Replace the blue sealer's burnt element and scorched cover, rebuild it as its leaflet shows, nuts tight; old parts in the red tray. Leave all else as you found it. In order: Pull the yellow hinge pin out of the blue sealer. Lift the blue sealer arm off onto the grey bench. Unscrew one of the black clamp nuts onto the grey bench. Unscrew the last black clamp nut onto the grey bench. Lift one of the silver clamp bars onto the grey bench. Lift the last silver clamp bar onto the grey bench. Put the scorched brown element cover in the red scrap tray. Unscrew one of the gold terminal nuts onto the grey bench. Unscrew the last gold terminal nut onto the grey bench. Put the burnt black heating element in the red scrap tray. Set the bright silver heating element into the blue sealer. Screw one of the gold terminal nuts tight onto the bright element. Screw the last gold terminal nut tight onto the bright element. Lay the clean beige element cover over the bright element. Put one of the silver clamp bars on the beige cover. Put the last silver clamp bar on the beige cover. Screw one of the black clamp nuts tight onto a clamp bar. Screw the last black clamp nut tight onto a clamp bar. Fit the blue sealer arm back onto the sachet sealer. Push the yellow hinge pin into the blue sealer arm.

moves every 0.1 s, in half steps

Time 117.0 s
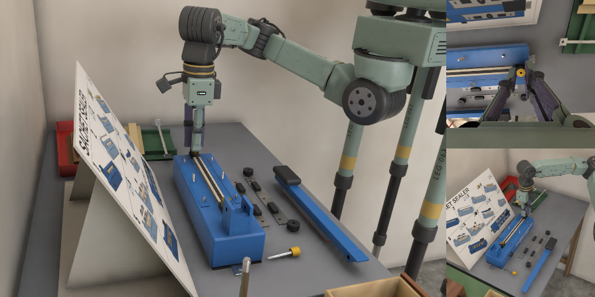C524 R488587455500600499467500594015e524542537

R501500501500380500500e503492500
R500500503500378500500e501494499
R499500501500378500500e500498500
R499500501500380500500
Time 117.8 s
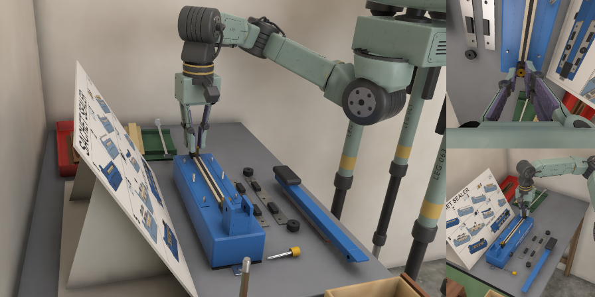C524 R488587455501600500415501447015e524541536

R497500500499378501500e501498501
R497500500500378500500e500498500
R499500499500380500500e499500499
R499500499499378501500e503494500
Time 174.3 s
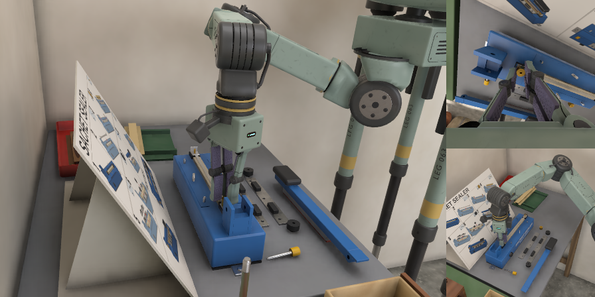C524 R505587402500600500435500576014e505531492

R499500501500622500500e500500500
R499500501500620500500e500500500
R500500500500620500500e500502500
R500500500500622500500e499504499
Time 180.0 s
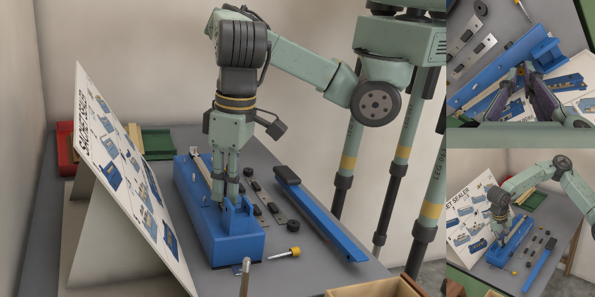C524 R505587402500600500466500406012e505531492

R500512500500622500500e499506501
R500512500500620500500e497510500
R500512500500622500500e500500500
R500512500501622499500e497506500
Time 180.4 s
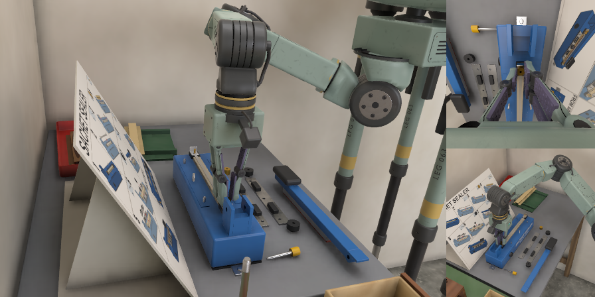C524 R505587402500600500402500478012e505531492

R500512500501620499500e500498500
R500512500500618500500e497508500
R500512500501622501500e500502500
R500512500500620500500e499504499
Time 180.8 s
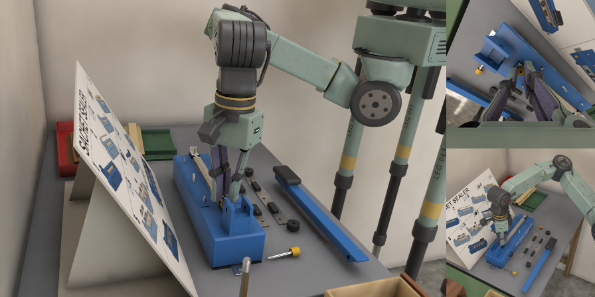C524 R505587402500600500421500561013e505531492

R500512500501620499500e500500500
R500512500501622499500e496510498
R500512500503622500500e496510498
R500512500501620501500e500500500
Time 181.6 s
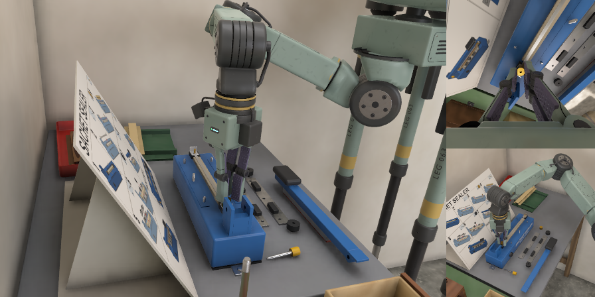C524 R505587402500600500567500574013e506529492

R500512500500572500500e501496501
Re497506500
R500512500501506499500
hold
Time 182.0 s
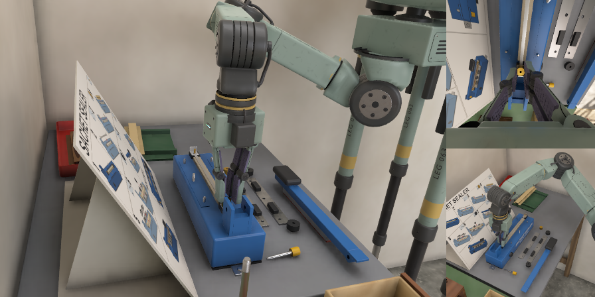C524 R505587402499600500592501539012e507528492

R500510500
R500504500
R500498500500492500500
R500496500500452500500
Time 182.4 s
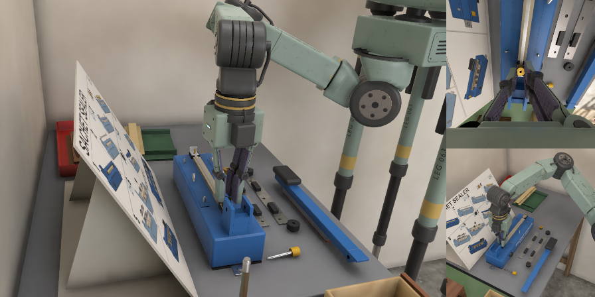C524 R505587402500600500591500541013e507528492

R501496501500406500500
R500500500499386499500
R500500500500380500500
R499500499500380500500e486540491
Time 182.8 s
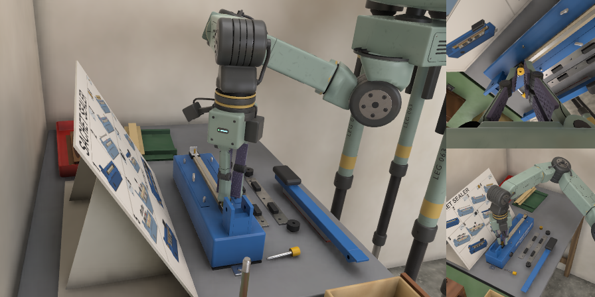C524 R505586402500600500538500593013e504534492

R500500500500380500500
R500502500500380500500
R503502500500380500500e497508497
R501500499500382500500
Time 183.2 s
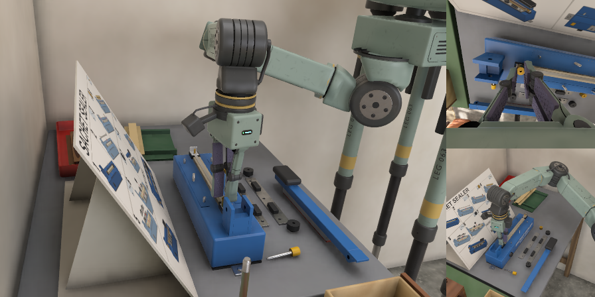C524 R505586402500600500453500588013e502540491

R500500500500380500500e499504499
R500500500500380500500e501496499
R499500501500382500500
R500500500500378500500e500500497
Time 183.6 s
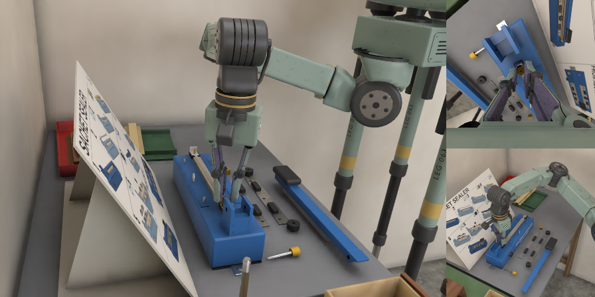C524 R505586402500600500400500508013e502541491

R500502500501380499500e501494501
R500500500500382500500
R500500500499382499500e501496501
R500502500500382500500
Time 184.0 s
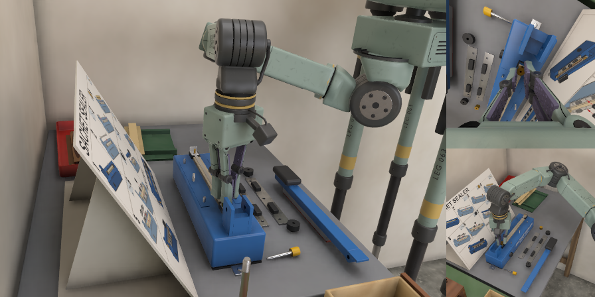C524 R505586402500600500423500436013e502541491

R500500500500382500500e499504499
R500500500500382500500e501494499
R500500500500382500500
R500500500500382500500e501494501
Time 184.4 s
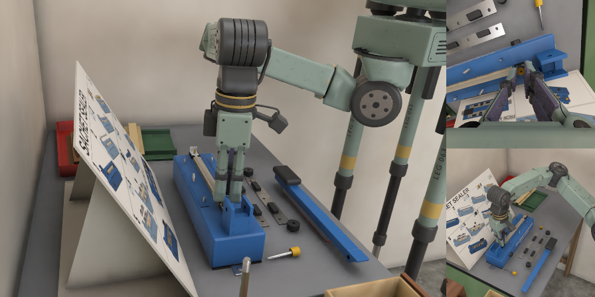C524 R505586402500600500511500401013e502541491

R500500500501380499500e501494499
R499500501500380500500e500502500
R500500500499380499500e501496501
R500500500500380500500
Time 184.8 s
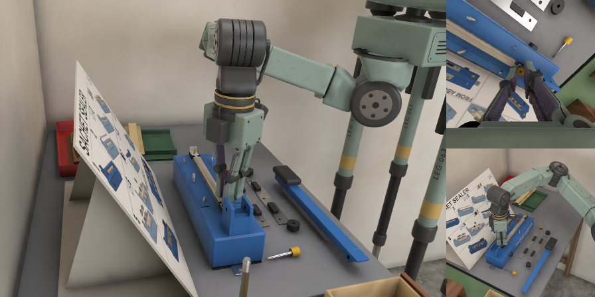C524 R505586402500600500583500444013e502540491

R500500500500388500500
R500508500500428500500
R500514500500484500500
R500512500500544500500
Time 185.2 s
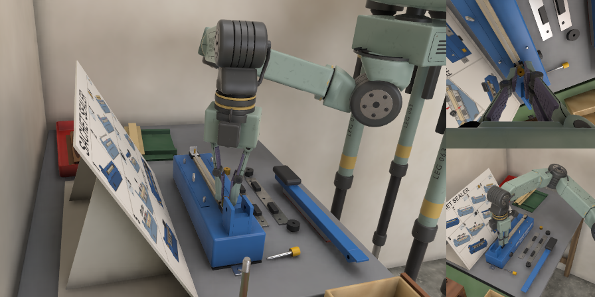C524 R505587402500600500598500482012e501544490

R500512500501594499500e507474504
R500512500501618499500
R500512500500620500500
R500512500500622500500e507480504
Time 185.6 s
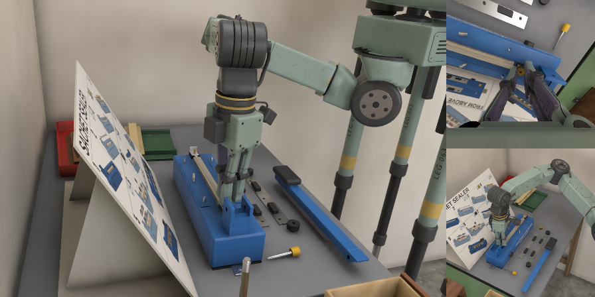C524 R505587402499600500550500413012e503537492

R500512500501622499500e506484503
R500512500501620499500e507480502
R500512500500620500500e511470503
R500512500500620500500e504490502
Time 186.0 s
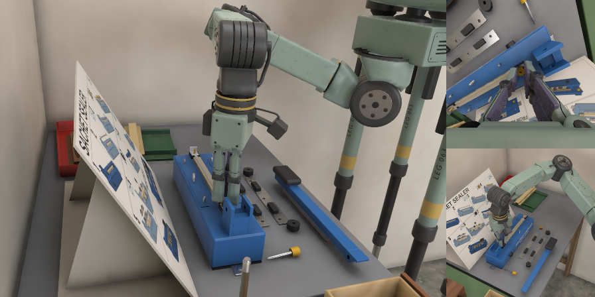C524 R505587402500600500475500403012e505532492

R500512500500620500500e500500500
R500512500500620500500e499502501
R500512500500622500500e499504501
R500512500500624500500e499506501
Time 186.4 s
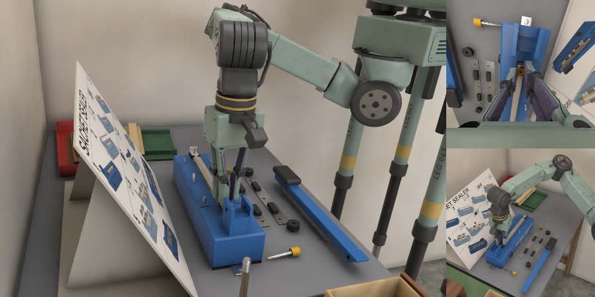C524 R505587402499600500406499467013e505531492

R500512500500624500500e497510503
R500512500500622500500e500500503
R500512500500620500500e497506503
R500512500500622500500e501498504
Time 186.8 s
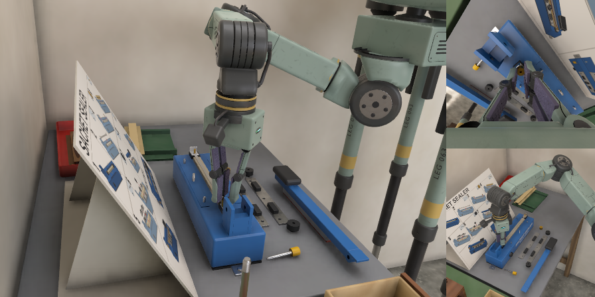C524 R505587402499600500414499551013e505531492

R500512500500620500500e499506501
R499512501501624499500e500502503
R500512500501624499500e497506500
R501512501500620500500e499504501
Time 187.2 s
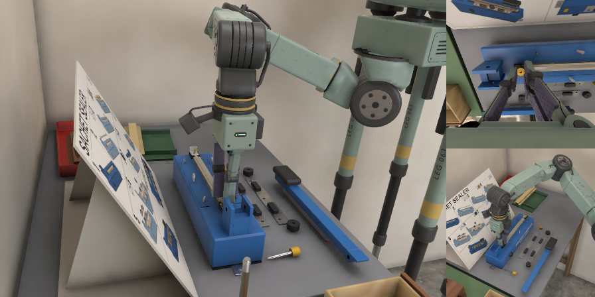C524 R505587402500600500485500599013e505531492

R501512501500624500500e500502503
R501512501501624499500e499506501
R500512500501624499500e496510498
R500512500501622499500e501494499
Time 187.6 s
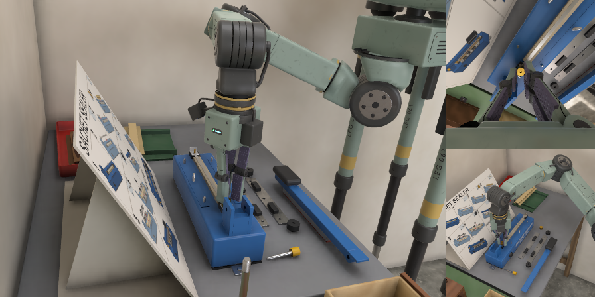C524 R505587402500600500567500574012e505531492

R500512500501614499500e508476500
R501512501501572499500e508482500
hold
hold
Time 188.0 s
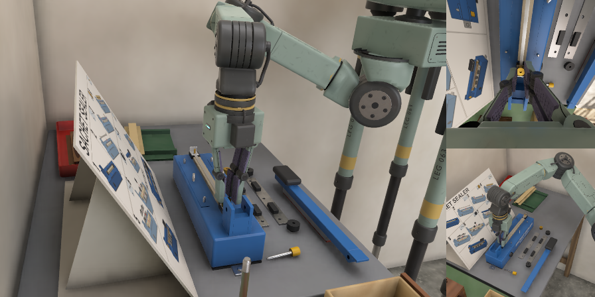C524 R505587402500600500592500540012e507528492

hold
R500504500
R500496500501494499500
R500496500500454500500
R501496501500408500500
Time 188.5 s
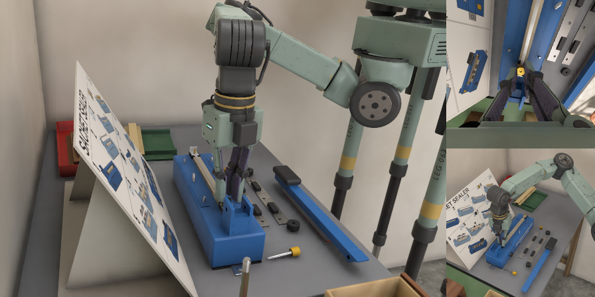C524 R505586402500600500586500552013e507529492

R500500500500384500500
R499502499500384500500
R501500499500380500500e485542495
R500500500500380500500
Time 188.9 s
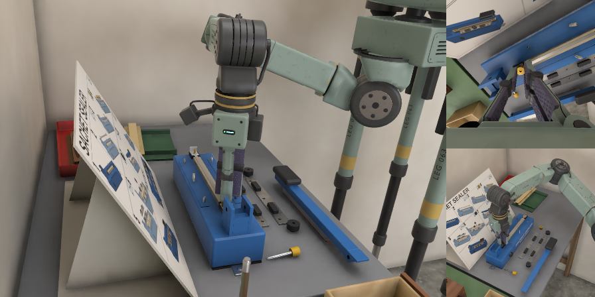C524 R505586402500600500516500599013e504537491

R500502500500380500500
R500502500500382500500e496514498
R500500500500382500500e500500500
R501500501500380500500
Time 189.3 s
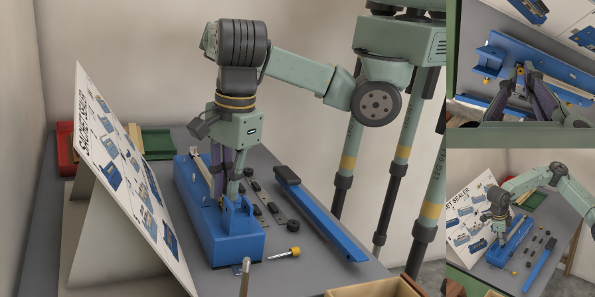C524 R505586402500600500426500568013e502540491

R500500500500382500500e501496501
R500500500501380499500
R500500500500380500500e500498500
R500502500499382499500e501496501
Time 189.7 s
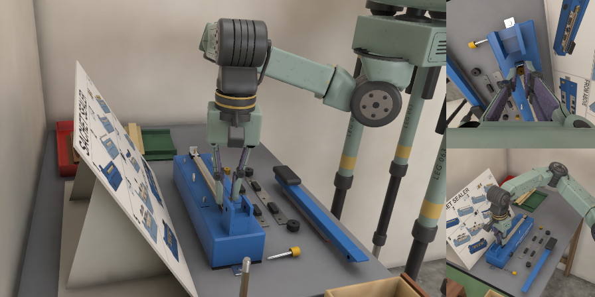C524 R505586402500600500400500498013e502541491

R500500500500380500500
R500500500500380500500e501496501
R500500500500382500500e501494501
R500500500500380500500
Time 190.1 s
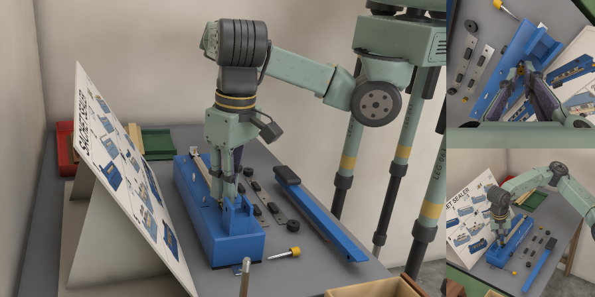C524 R505586402500600500447500415013e502540491

R500500500499380499500e500500500
R500502500501380499500
R500498500500382500500e501496499
R501500499500378500500e501496499
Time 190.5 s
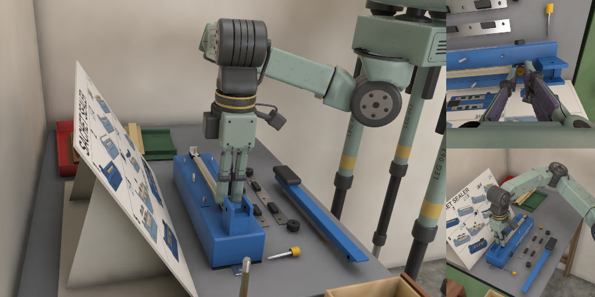C524 R505586402500600500532500405013e502541491

R499500501500380500500
R500500500500382500500e500500500
R500502500500382500500e503490503
R500502500500388500500
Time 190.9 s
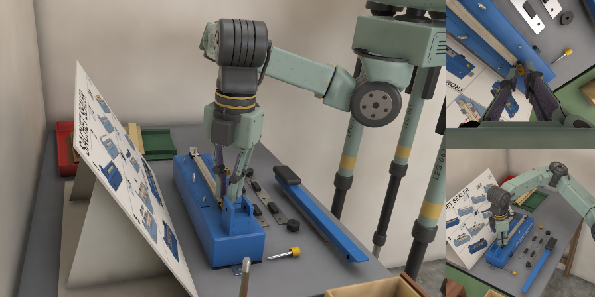C524 R505586402500600500594500465013e502541491

R500508500500430500500
R500516500500484500500
R500514500500544500500
R500514500501592499500
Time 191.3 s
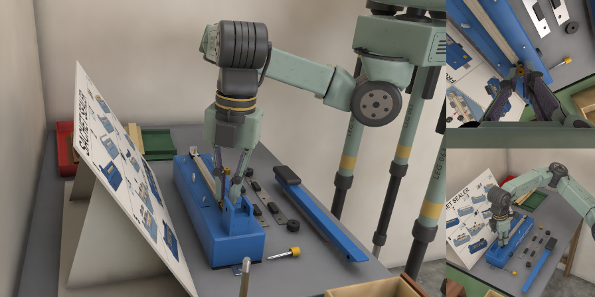C524 R505587402499600500593501462012e502542491

R500514500501614499500
R500514500501618499500
R500514500500618500500e506484506
R500512500500620500500
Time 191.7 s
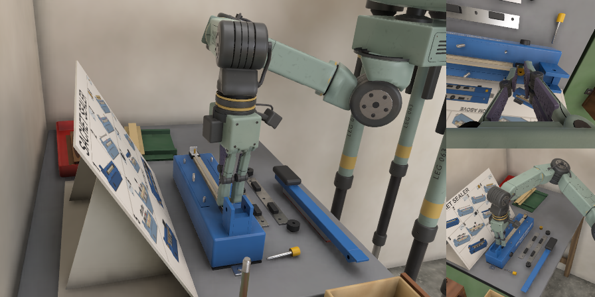C524 R505587402499600500533500406012e503536491

R500512500499620499500
R500512500499618499500
R500512500501618499500e503494503
R500512500501620499500e500500500
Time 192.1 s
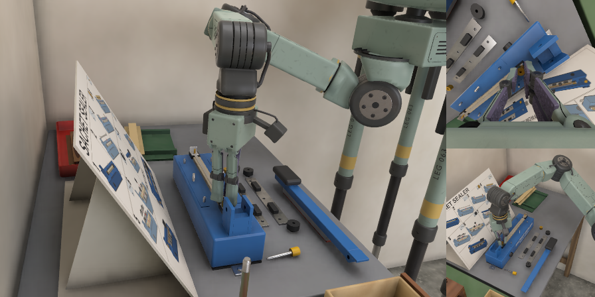C524 R505587402500600501450500414012e505532492

R500512500500618500500e499504501
R500514500500616500500e497506503
R500514500500618500500e500500503
R500512500500614500500e497510503
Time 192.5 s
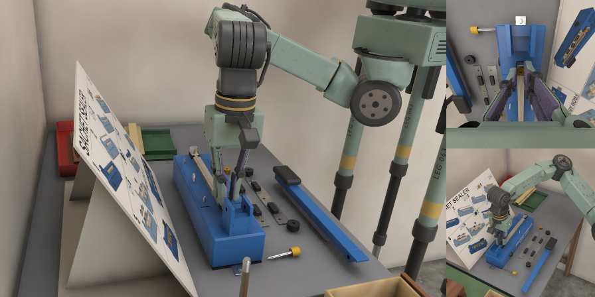C524 R505587402500600500402500480012e505531492

R500504500500572500500e496514501
R500498500500524500500
R500496500500478500500
R500496500500452500500
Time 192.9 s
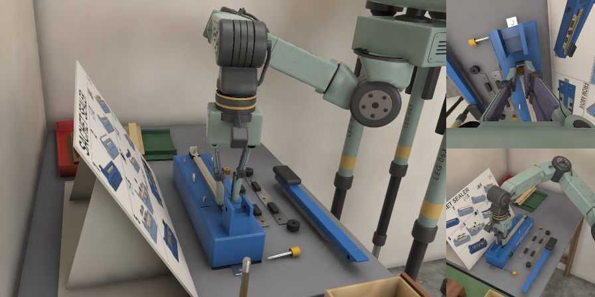C524 R505586402500600500401500488013e505533492

R497500500500464500500
R500500500500486500500
R500500500
hold
R500500500500500500510
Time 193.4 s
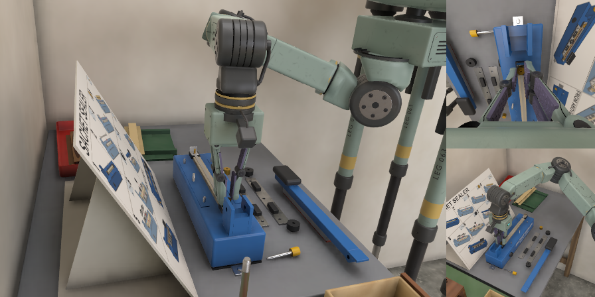C524 R505586402500600500403500476013e504535492

hold
R500500500
hold
hold
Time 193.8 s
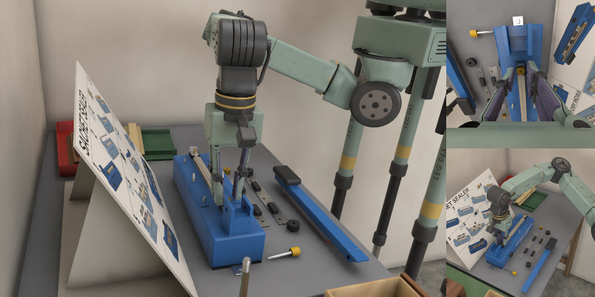C524 R505586402500600500403500476023e504535492

R500502506
R498506510
R497510508
R498514504
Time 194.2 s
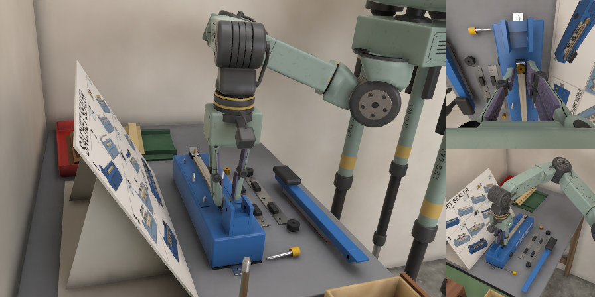C524 R504588403500600500403500476023e504535493

hold
hold
R500500500
hold
R500500500500500500478
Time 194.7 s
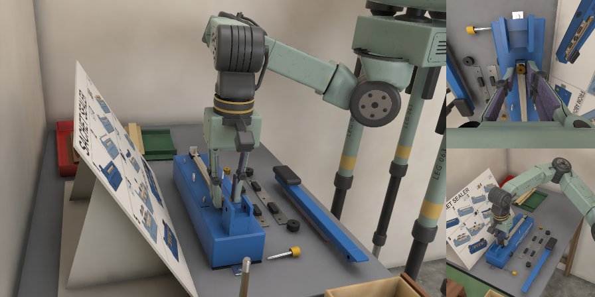C524 R504589403500600500403500476023e504536493

hold
hold
hold
hold
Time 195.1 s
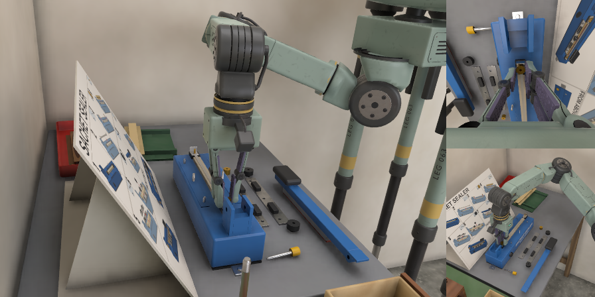C524 R504589403500600500403500476016e504536493

hold
R500500500500502500500
R500500500500506500500
R500500500500514500500
